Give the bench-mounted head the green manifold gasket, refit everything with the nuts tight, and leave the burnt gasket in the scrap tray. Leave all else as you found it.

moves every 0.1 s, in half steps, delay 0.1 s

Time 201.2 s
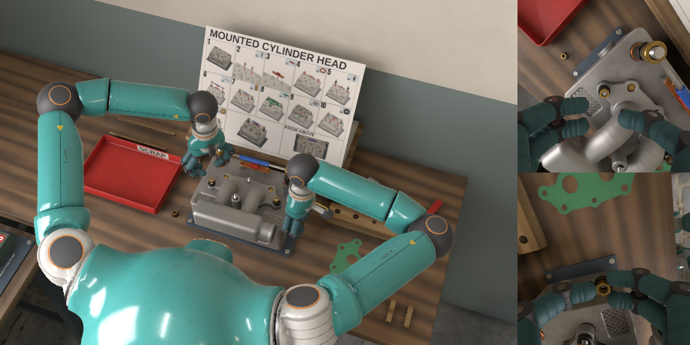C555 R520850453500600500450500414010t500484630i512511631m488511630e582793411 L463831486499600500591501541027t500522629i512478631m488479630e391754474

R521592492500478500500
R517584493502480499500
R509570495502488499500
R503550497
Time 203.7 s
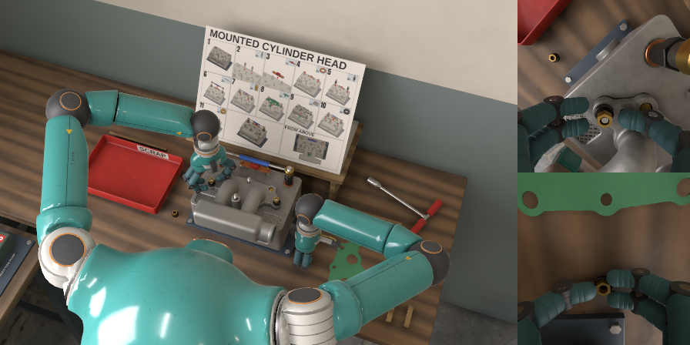C555 R525881451501600500464500407010t500484630i512511631m488511630e582807406 L463847486500600500591501541025t500522629i512479631m488479630e393763476

Rt500498500i500502500m500502500 Li500505500
Rt500497500i500503500m500503500 Lt500497500i500505500m500505500
Rt500496500i500505500m500505500 Lt500498500i500505500m500505500
Rt500493500i500510500m500510500 Lt500498500i500505500
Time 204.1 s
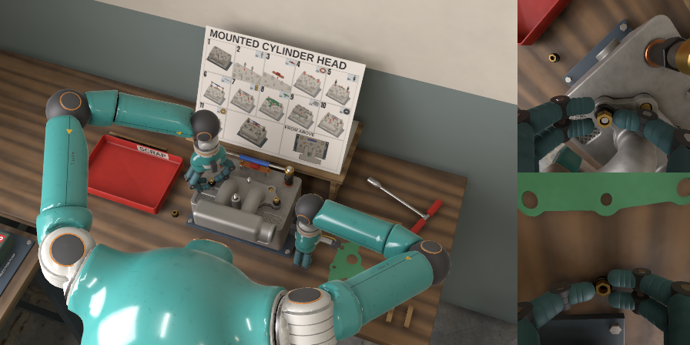C555 R525881451501600500464500407015t500482629i512513631m488513630e582807406 L463847486500600500591501541014t500517629i512485631m488485630e393763476

Rt500495500 Lt500497500i500505500m500505500
Rt500497500 Lt500496500i500505500m500505500
Lt500501500i500505500m500505500
L500500500t500499499i500501499m500501499
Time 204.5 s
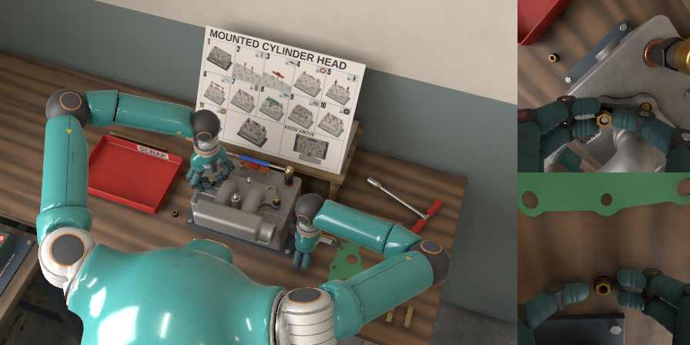C555 R525881451501600500464500407028t500477629i512522631m488521631e582807406 L463847486500600500591500541010t500516630i512489631m488489631e393762476

Lt500496497i500503498m500502498
Rt500501500 Lt500493496i500503497m500503497
R498502501 Lt500493496i500504497
R498506501 Lt500492496i500506497m500505497
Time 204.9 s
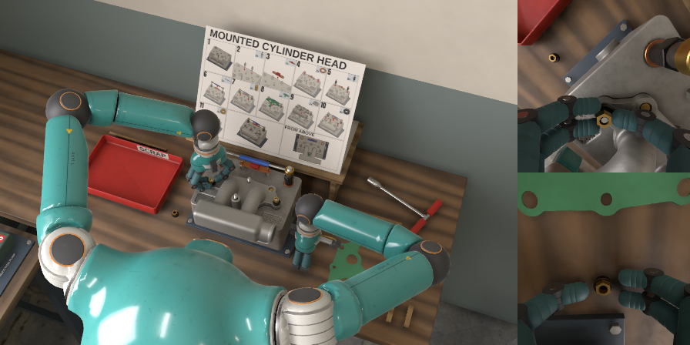C555 R525881451501600500464500407027t500477629i512522631m488522631e582807406 L463847486500600500591501541010t500516629i512489631m488489631e393763476

R500506500
Lm500506497
hold
hold
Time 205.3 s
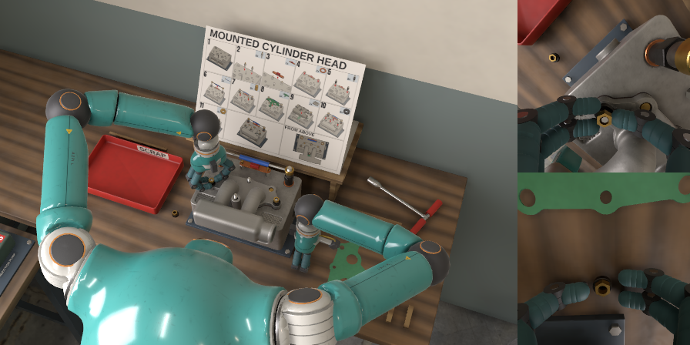C555 R525882451500600500464500407027t500478629i512522630m488521630e581807406 L463847486500600500591501541010t500515630i512489631m488489631e393763476

R502478501 L500472500
R502454501 L498444499500502500500e491464490
R501438502 L487426489502510499500
R496438501498498501500 L473430477500520500500
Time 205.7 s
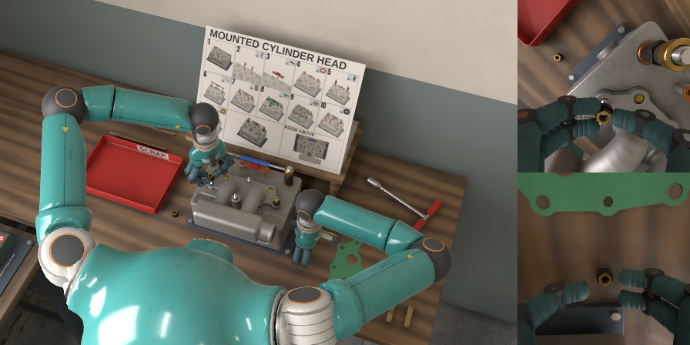C555 R525873451500600500464500407027t500478629i512522631m488521630e583803407 L462837485500600500592500538010t500515630i512489631m488489631e391756474

R488432510500488500500 L448454463498538501500
R481426520500476500500 L428480450498554501500
R473418528500466500500 L419498442500560500500
R468412534500460500500 L419506442500560500500
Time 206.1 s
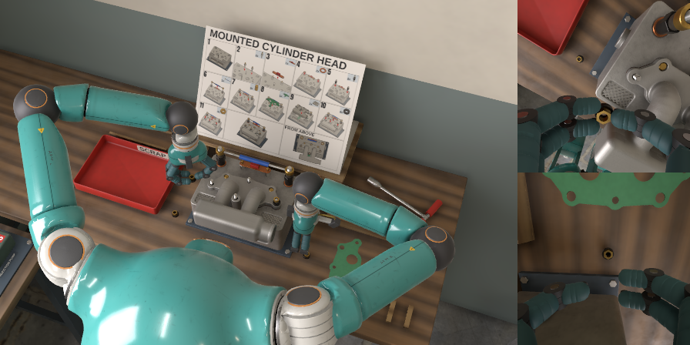C555 R521857455500600500479500402027t500478629i512522631m488521630e581795412 L448831475500600500600500504010t500515630i512489631m488489631e376753469

R465410537499460498500 L424522444498558501500e430506472
R463414537498458499500 L435540452498550501500e444512476
R458422543498452501500 L453550467500534500500
R455430548500446500500 L472550481500520500500
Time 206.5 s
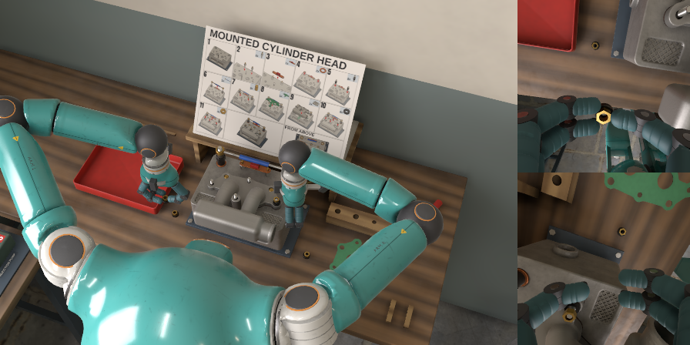C555 R513838463500600500512500401027t500478629i512522631m488521630e574786422 L434838465501600501595500468010t500515630i512489631m488489631e363756464

R458448543500450500500 L487554491499510502500
R465462537502460499500 L495554497
R481482520500476500500 L500552500
R493494506 L502552499
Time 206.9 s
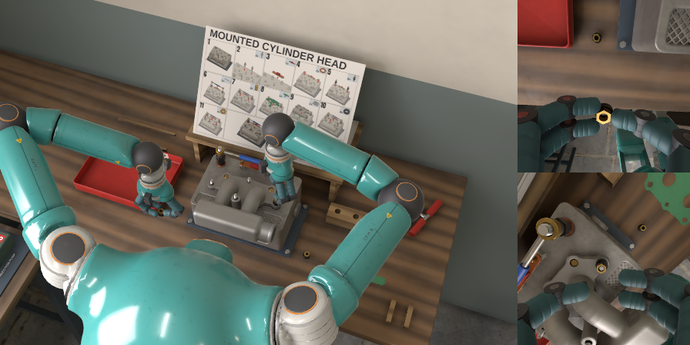C555 R505830471500600500541500409027t500478629i512522631m488521630e566782430 L432849464499600500593500464010t500515630i512489631m488489631e363762467

L502552499
L500552500e509526510
L498552501e511526509
L500552500e511528509
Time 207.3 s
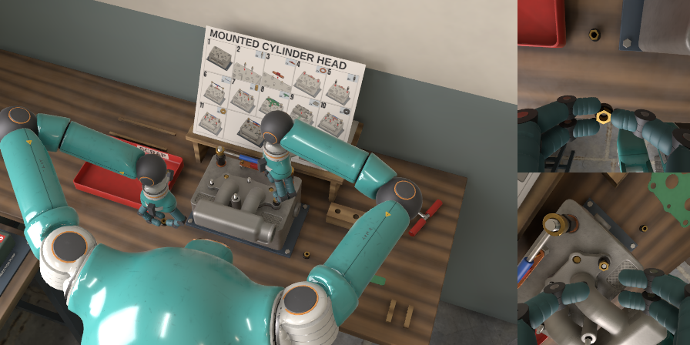C555 R505829471500600500541500409027t500478629i512522631m488521630e566782430 L432861464499600500593501464010t500515630i512489631m488489631e366768469

L500554500e511534511
L501550502e508532508
L500550500e508532508
L500540500e508526506
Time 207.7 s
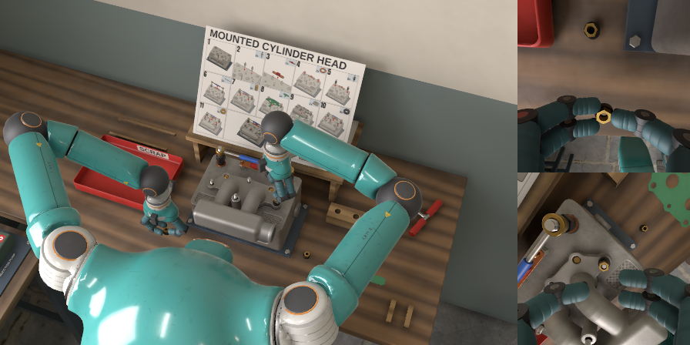C555 R505830471500600500541500409027t500478629i512522631m488521630e566782430 L432872464499600500593501464010t500515630i512489631m488489631e368775471

L499526498e505518503
L500508500e500506500
Le500498500
hold
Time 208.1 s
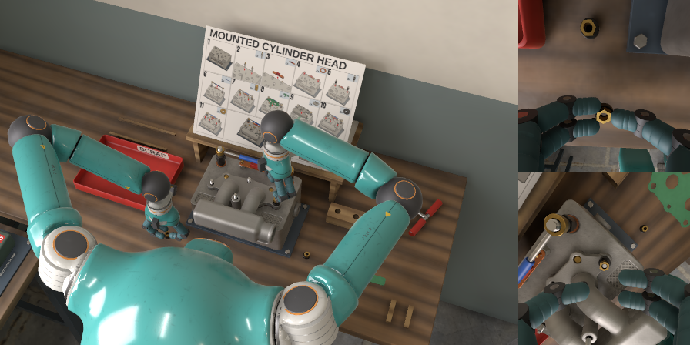C555 R505830471500600500541500409027t500478629i512522631m488521630e566782430 L432875463499600500593500464010t500515630i512489631m488489631e369778472

hold
hold
hold
R501500502
hold
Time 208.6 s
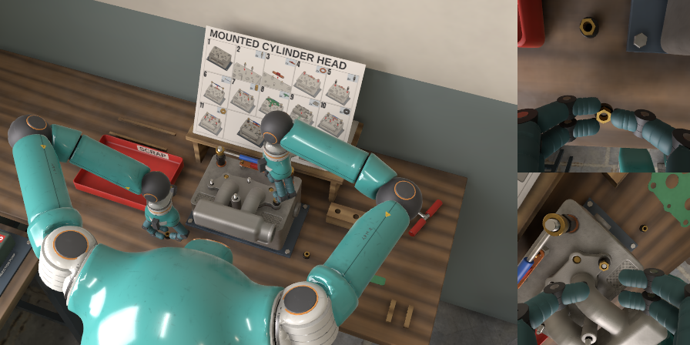C555 R505830471500600500541500409027t500478629i512522631m488521630e566782430 L432875463499600500593501464010t500515630i512489631m488489631e369778472

hold
hold
R499524498 L500516500
R501548496 L500532500
R501560496 L500532500
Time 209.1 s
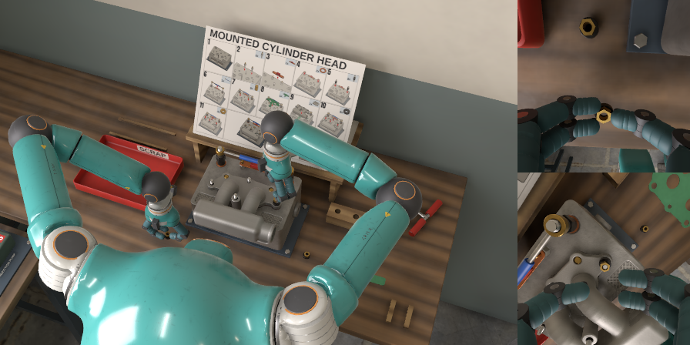C555 R505833471500600500541500409027t500478629i512522631m488521630e566785429 L432878463499600500593501464010t500515630i512489631m488489631e370780472

R499554498 L501522502
R498546499
R500536500
R501518502
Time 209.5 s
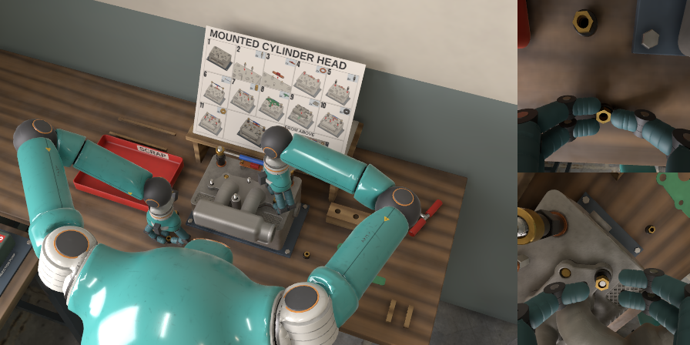C555 R505845470500600500541500409027t500478629i512522631m488521630e566790429 L432881463499600500593501464010t500515630i512489631m488489631e370782472

R500506500 L500502500
R500500500
hold
hold
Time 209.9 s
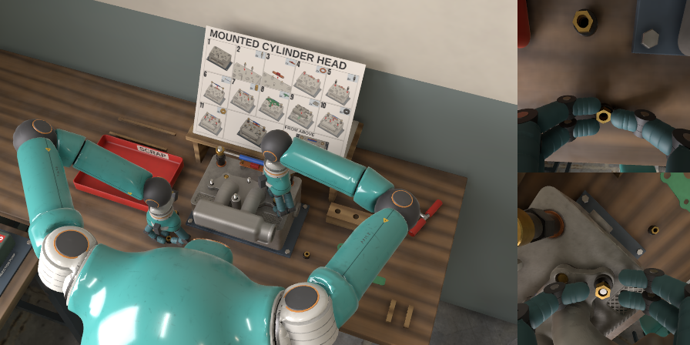C555 R505846470500600500541500409027t500478629i512522631m488521630e566791429 L432881463499600500593500464010t500515630i512489631m488489631e370782472

hold
R502500501t500505500i500494499m500495500 Lt500497498i500504498m500503498
Lt500501500i500501500m500501500
Rm500495500 L500506500t500502500i500498500m500498500
Rt500503500i500495500m500495500 L500508500t500503500i500497500m500497500
Ri500495500m500495500 L500506500t500504500i500495500m500495500
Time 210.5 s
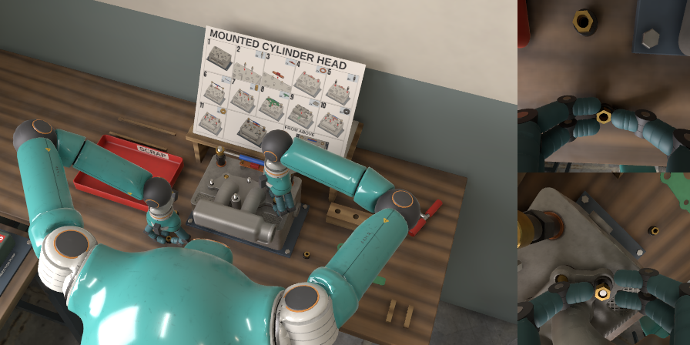C555 R506846471500600500541500409018t500482629i512517630m488517630e566791429 L432882463499600500593500464011t500517629i512488631m488488631e370783472

R500500500t500502500m500495500 Lt500508501i500489500m500490500
Rt500503500i500495500m500495500 Lt500509501i500488500m500489500
Rt500504500i500495500m500495500 Lt500508501i500489500m500490500
Rt500501500i500495500m500498500 Lt500506501i500493500m500493500
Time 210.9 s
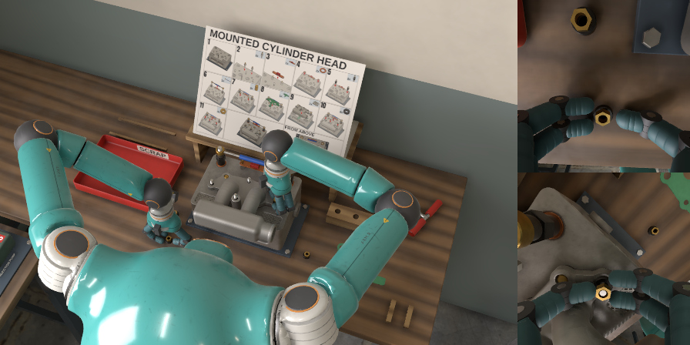C555 R506846471500600500541500409010t500484630i512512630m488512631e566791429 L432882463499600500593500464027t500523629i512479630m488479630e370783472

Rt500501499i500499499m500499499
Rt500505497i500496498m500496498
Rt500507496i500495497m500495497 Lt500497500
Lt500493499i500502500m500502500
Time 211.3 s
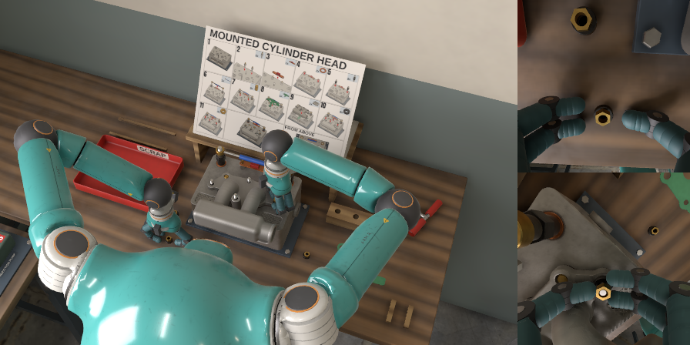C555 R506846471500600500541500409010t500484630i512511631m488511631e566791429 L432882463500600500593500464035t500526629i512475630m488475630e370783472

Lt500491498i500504499m500505499
R500502500 Lt500492498i500505499m500506499
R500504500m500494497 Li500504499
hold
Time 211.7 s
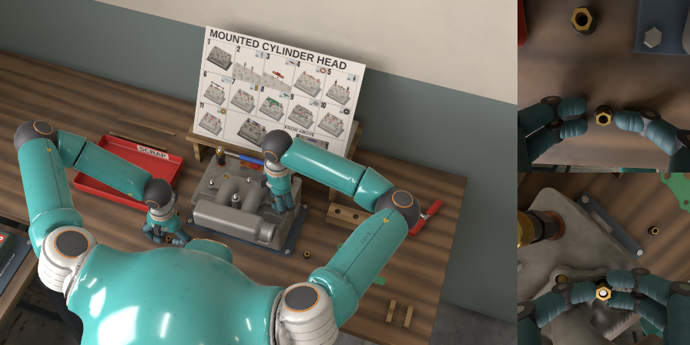C555 R506846471500600500541500409009t500485630i512511631m488511631e566791429 L432883463499600500593501464022t500518627i512478629m488479629e370783472

Rt500507496i500494497 Li500502500
Lt500506503i500499502m500498502
hold
Lt500506502m500498501
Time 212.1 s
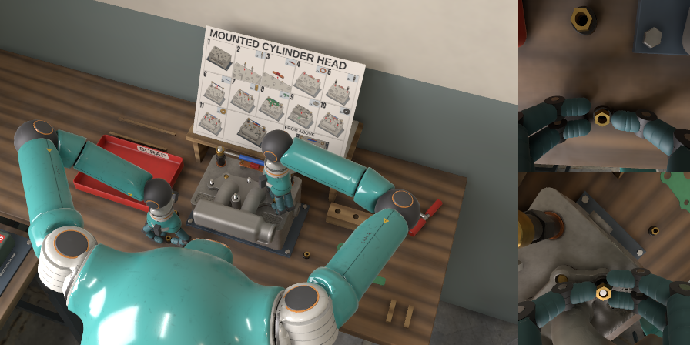C555 R506846471500600500541500409009t500485630i512511631m488511631e566791429 L432882463499600500593501464023t500520629i512479630m488480630e370783472

R500494500 L500488500
R501474498 L500462500t500503501
R503460495502508499500 L500432500t500501500
R505458488502524499500 L499408498e480434487
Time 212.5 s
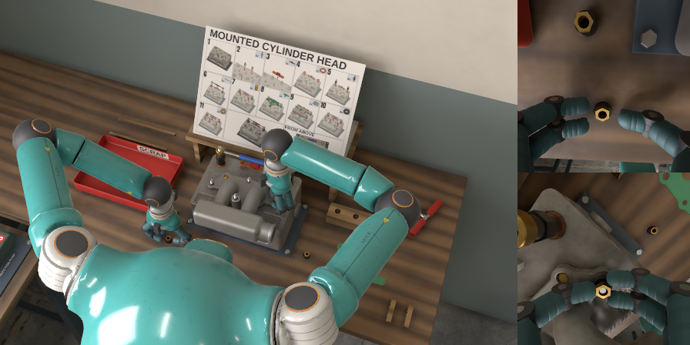C555 R506842470500600500541500409009t500484630i512511631m488511631e567788429 L432877463500600500593500464027t500523630i512478631m488479630e368778472

R506458478500540500500 L499398498e481428485
R508452469498556501500e517470487 L500396500e480430479
R511462464498566501500e520474484 L499398498e479438477
R511474464500568500500e522482481 L502394499e478440475
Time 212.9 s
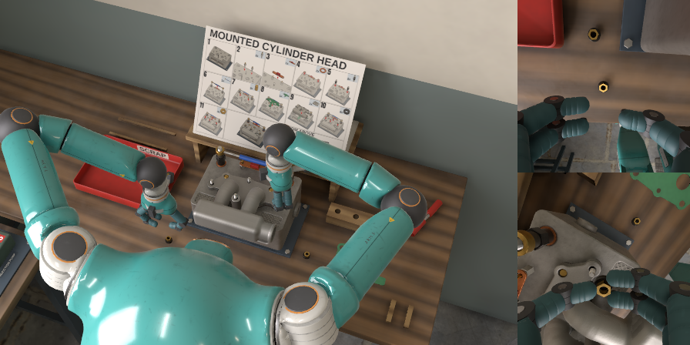C555 R507833465500600500508500400009t500484630i512511631m488511631e570783426 L432855464500600500593500464028t500523629i512478631m488478630e364763467

R510490462498570501500e522492481 L506408498498488501500e488452480
R512488461500570500500 L517424501500470500500e503460489
R510488462500570500500 L526442503500452500500e514468498
R510492462500570500500 L532458503500438500500e529476506
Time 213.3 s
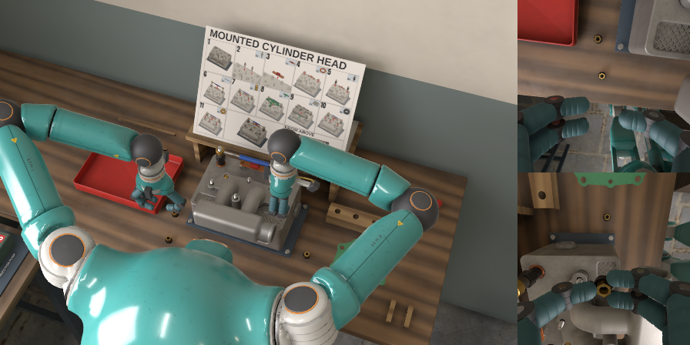C555 R510829457500600500458501409009t500484630i512511631m488511631e575780421 L435836464500600501598500479028t500523629i512478631m488478630e364754464

R511498464499570502500 L535472505500432500500e530482510
R511500464499568502500 L537480504500432500500e534484511
R510506462498568501500 L536488502500432500500e537488513
R510512462500570500500 L536496502500432500500e537490513
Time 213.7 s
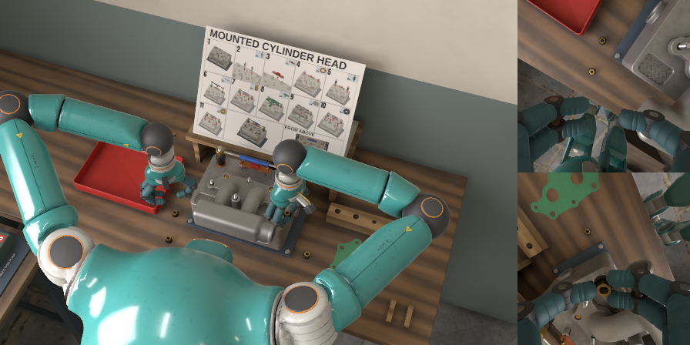C555 R512829448500600500418500442009t500484630i512511631m488511631e579779417 L442830464500600500596500528028t500523629i512478631m488478630e371750467

R510512462500570500500 L534498503500432500500e536490511
R510504462498570501500 L536496502500430500500e536492511
R510504462498568501500 L536496502500430500500e536490509
R511512464500568500500 L537494504499432498500e537486504
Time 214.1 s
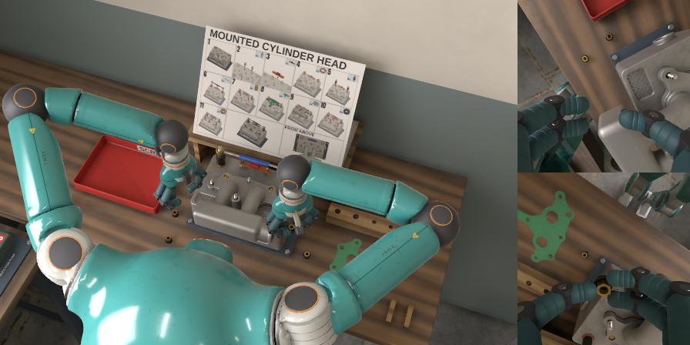C555 R514831440500600500400500490009t500484630i512511631m488511631e583779412 L450829465499600500570501572028t500523629i512478631m488478630e380748469

R509528466500564500500 L535492505499432498500
R507548473499552502500 L534492503500430500500
R503556482499534502500 L536492502500430500500
R502556491500516500500 L536492502502430499500
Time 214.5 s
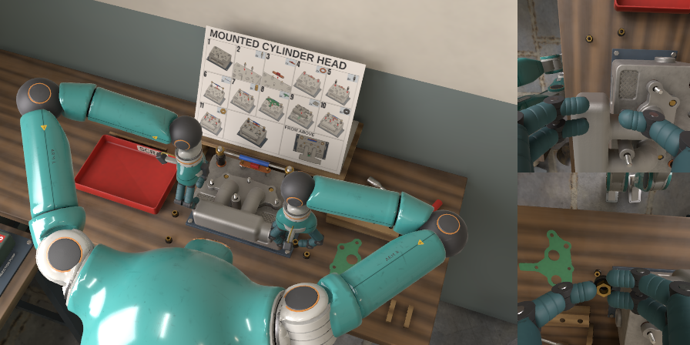C555 R516838434500600500405500532009t500484630i512511631m488511631e585783407 L457828466500600500525501597028t500523629i512478631m488478630e387746470

R499554498 L537492504502432499500
R500554500 L534490503500432500500
R500556500 L534492503500430500500e538482496
R498554501 L536492502500432500500e538480494
